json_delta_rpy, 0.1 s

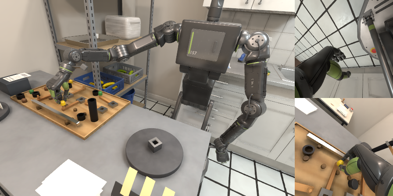R 598 -526 916, 3 -1 -100, 100 -6 3, 6, tips 16 31 124, 16 59 125, 7 45 63, -10 44 56, -22 42 50. L 44 282 462, -87 5 -49, -47 -40 79, 50, tips 15 -14 125, 21 -79 126, 4 -80 125, -12 -80 122, -28 -82 109. Base. Camera 961 108 1327, -77 -37 -51, -47 88 7

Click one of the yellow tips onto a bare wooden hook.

{"right": {"position": {"x": 0.5, "y": -0.2, "z": -3.9}, "grip": 0.00}}
